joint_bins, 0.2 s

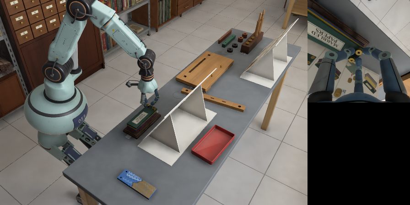R joints -9 14 114 -2 42 -70, 404 67 83, 0 0 -100, 17 98 0, 24, tips 0 -19 146, 17 10 147, -17 10 147. Torso joints 195. Base. Camera 813 -952 1004, -27 72 -64, 94 34 -1

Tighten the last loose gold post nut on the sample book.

128 128 128 128 128 39 43 128 128 128 128 128 128 128 128 128 128 128 128 128
